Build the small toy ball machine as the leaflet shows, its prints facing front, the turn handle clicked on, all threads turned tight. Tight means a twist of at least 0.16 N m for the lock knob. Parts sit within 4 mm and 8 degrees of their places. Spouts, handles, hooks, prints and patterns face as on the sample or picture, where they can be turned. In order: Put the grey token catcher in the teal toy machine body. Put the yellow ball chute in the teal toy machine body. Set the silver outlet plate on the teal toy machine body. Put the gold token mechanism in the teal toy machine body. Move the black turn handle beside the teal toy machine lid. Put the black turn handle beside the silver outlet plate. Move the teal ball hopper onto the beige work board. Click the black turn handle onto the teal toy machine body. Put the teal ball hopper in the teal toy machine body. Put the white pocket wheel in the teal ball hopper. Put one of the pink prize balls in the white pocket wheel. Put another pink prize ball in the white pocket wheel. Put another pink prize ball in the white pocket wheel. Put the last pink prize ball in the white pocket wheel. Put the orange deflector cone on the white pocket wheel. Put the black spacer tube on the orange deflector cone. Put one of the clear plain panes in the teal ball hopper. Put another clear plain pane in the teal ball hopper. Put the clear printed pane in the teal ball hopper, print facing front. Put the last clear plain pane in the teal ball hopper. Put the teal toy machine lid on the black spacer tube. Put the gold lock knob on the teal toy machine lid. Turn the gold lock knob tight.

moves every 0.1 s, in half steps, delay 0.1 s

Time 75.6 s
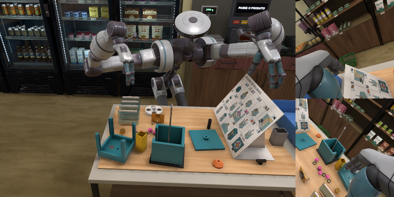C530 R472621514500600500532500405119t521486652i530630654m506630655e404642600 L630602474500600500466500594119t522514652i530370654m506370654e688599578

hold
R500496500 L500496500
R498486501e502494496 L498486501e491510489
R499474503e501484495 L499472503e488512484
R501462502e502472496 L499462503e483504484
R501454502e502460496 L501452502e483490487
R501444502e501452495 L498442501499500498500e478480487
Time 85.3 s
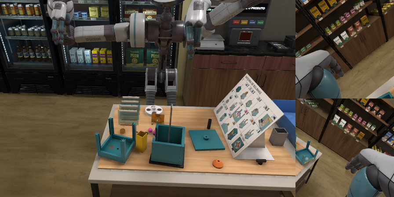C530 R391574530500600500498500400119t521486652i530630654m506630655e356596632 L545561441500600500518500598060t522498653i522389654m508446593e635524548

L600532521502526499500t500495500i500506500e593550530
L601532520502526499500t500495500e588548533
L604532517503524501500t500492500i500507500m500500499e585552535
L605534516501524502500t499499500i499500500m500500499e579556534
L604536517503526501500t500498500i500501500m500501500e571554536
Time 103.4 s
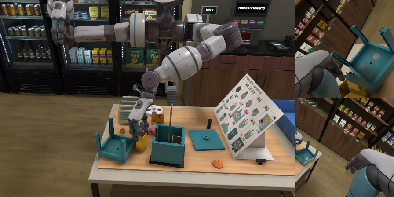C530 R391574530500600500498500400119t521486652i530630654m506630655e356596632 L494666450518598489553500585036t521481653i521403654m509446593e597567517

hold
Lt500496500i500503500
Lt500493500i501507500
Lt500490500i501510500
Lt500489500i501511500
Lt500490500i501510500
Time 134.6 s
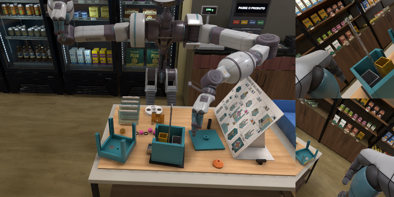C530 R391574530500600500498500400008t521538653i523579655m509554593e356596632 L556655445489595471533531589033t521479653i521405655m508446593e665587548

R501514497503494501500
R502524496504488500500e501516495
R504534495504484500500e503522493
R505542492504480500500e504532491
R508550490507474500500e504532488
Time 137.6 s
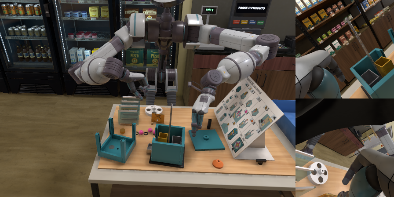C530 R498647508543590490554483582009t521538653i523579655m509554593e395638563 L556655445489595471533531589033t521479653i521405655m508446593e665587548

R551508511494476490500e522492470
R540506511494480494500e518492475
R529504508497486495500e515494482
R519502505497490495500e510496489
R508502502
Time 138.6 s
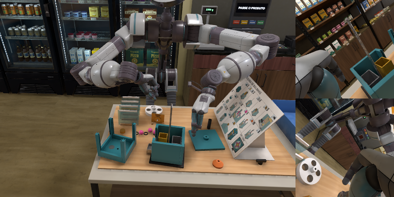C530 R511648510552586495535484592009t521538653i523579655m509554593e400636557 L556655445489595471533531589033t521479653i521405655m508446593e665587548

R500536500
R500552500
R500554500
R500550500
R500540500e497508507
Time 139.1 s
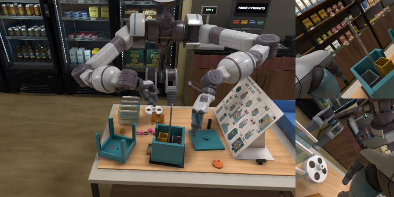C530 R511659510552586495535484592009t521538653i523579655m509554593e400640559 L556655445489595471533531589033t521479653i521405655m508446593e665587548

R500522500499500503500e497500502
hold
R500500500
hold
hold
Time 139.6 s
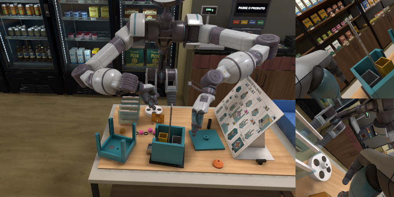C530 R511663510551586495535485592009t521538653i523579655m509554593e400641560 L556655445489595471533531589033t521479653i521405655m508446593e665587548

hold
R513514490
R524528481
R525544480502500499500
R517550485
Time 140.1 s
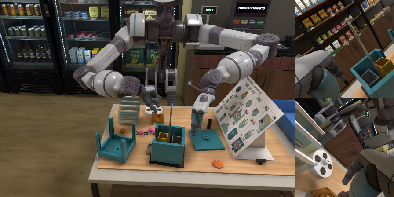C530 R514668508551586495535484592009t521538653i523579655m509554593e403644558 L556655445489595471533531589033t521479653i521405655m508446593e665587548

R508546493
R502532499
R499516503
hold
hold
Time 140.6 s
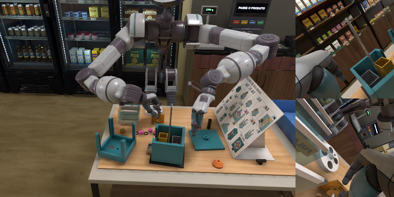C530 R515675507551586495535484592009t521538653i523579655m509554593e405647559 L556655445489595471533531589033t521479653i521405655m508446593e665587547

Rt500502500i500499500
Rt500505500i500496500
hold
Rt500505500i500496500
Rt500504500i501496500
Rt500504500i501496500
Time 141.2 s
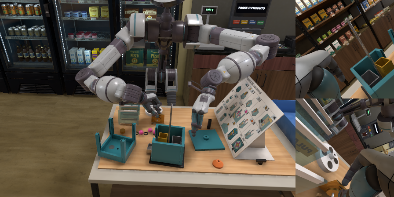C530 R515675507551586495535484592001t522543653i524574655m509554593e405647559 L556655445489595471533531589033t521479653i521405655m508446593e665587548

Rt500504500i501496500
Rt500504500i500496500
Rt500504500i500496500
Rt499500500i499500500
Rt500505498i501494498m500500498
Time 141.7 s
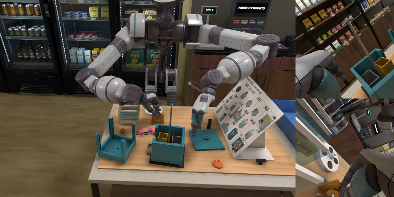C530 R515675507551586495535484592000t521547653i524570655m509554593e405647559 L556655445489595471533531589033t521479653i521405655m508446593e665587548

Rt501512496i502488496m500499496
Rt502516494i503485494
Rm500500496
Rt502516494i503485494m500500496
Rt502515495m500500496
Rm500500496
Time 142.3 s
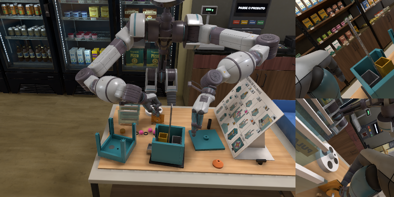C530 R515675507551586495535484592000t522549652i526568654m509554587e405647559 L556655445489595471533531589033t521479653i521405655m508446593e665587548

Rm500500496
hold
R500498500m500500496
R500486500500502500500
R500472500500506500500e488486500
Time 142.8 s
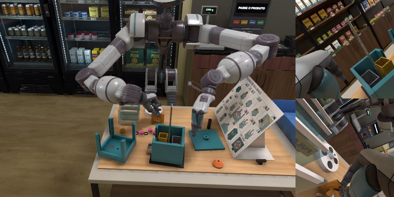C530 R515675507551586495535484592000t522549653i526568654m509554581e405647559 L556655445489595471533531589033t521479653i521405655m508446593e665587548

R500458500499516498500m500502498e480480505
R500450500499524498500
R499442494500532500500
R499436487500536500500
R499436475500538500500
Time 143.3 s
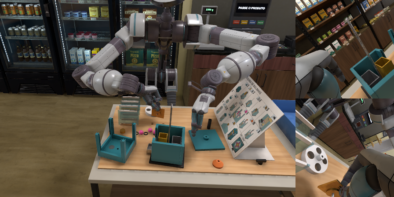C530 R515661505548586483555485582000t522549653i526568654m509556578e398642562 L556655445489595471533531589033t521479653i521405655m508446593e665587548

R498440466499538498500
R496446455499538498500e480474503
R495452449499538498500e484474500
R496460444499538498500e489478497
R497466441499538498500
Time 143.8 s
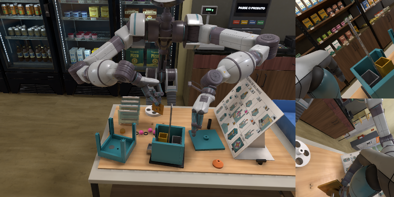C530 R514649494541586470578485561000t522549653i526568654m509556578e395637562 L556655445489595471533531589033t521479653i521405655m508446593e665587548

R495472438500540500500
R496474435499540498500
R496478435499540498500
R496482435498538501500
R494484433498538501500
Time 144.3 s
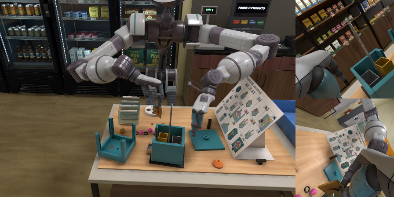C530 R512642477528586458594484531000t522549653i526568654m509556578e395633560 L556655445489595471533531589033t521479653i521405655m508446593e665587547

R496486432497540499500e507484484
R498490431497540499500e510484482
R497488429498540501500t503515495
R497492429498538501500
R498498431498538501500
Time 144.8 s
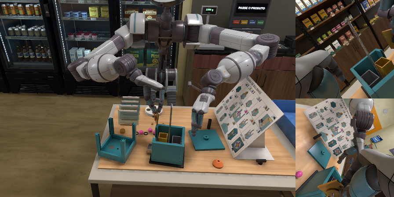C530 R510638459512586451599484497000t522549653i526568654m509556578e398629555 L556655445489595471533531589033t521479653i521405655m508446593e665587548

R499508440497534499500
R499514452497530499500
R498520471498522501500
R499520487498516501500
hold
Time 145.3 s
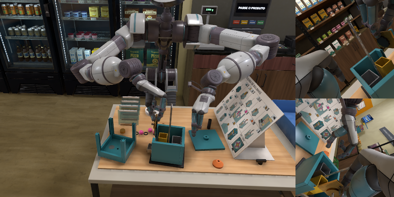C530 R509641447499586449595484472000t522549653i526568654m509556578e403630550 L556655445489595471533531589033t521479653i521405655m508446593e665587547

R500506500
hold
hold
hold
hold
R500502500499502498500
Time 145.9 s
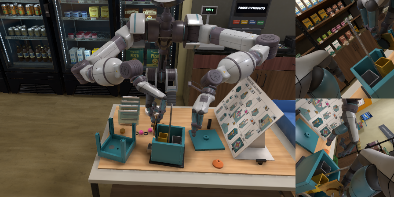C530 R509642446498586448594484470000t522549653i526568654m509556578e404631551 L556655445489595471533531589033t521479653i521405655m508446593e665587548

R500504500500502496500
R500506500499502494500
R500504500497502495500
R498504501497502495500
R498504501498502497500
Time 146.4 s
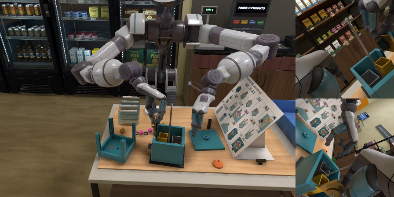C530 R509643446501585447593480469000t522549653i526568654m509556578e403633552 L556655445489595471533531589033t521479653i521405655m508446593e665587548

R500506500499502498500
R500506500
R500508500
R500508500
R500510500
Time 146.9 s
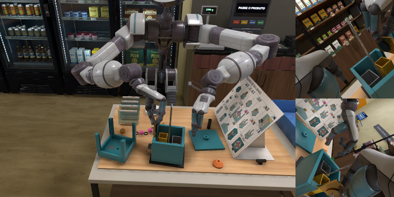C530 R509645446501584446592479468000t522549653i526568654m509556578e403634553 L556655445489595471533531589033t521479653i521405655m508446593e665587548

R500508500
hold
Rt504515495i501485495
hold
hold
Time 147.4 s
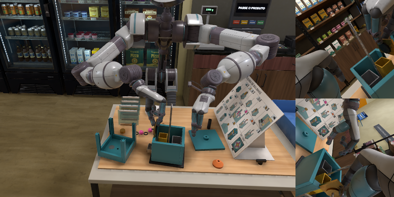C530 R509646446501584446592479468000t522549653i525568655m509556578e403635553 L556655445489595471533531589033t521479653i521405655m508446593e665587548

R500516500
R500536500
R501554502500498500500
R498554501
R498544501e496512512
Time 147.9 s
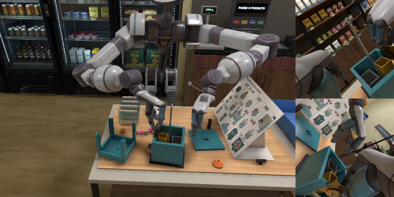C530 R509654446501585447593479469000t522549653i525568655m509556578e403638555 L556655445489595471533531589033t521479653i521405655m508446593e665587548

R500528500
R500512500
R500506500500498500500
R500500500
hold
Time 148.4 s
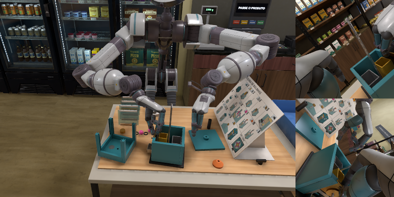C530 R509659446502584446593479470000t522549653i525568655m509556578e402640557 L556655445489595471533531589033t521479653i521405655m508446593e665587548

Rt503512496i502489496
Rt501504499i501496499
Rt500499500i500501500
hold
Rt500499500
Ri500501500
Rt500498500i499503500
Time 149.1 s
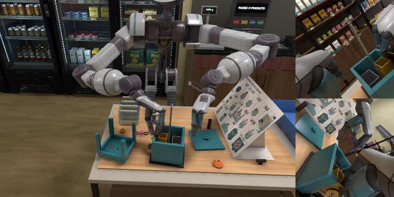C530 R509659446502584446593479470000t522546653i525570655m509556578e402640557 L556655445489595471533531589033t521479653i521405655m508446593e665587548

Rt500494500i499506500m500498503
Rm500500505
Rt500496500i500503500m500499510
Rt500499500
Rm500501505
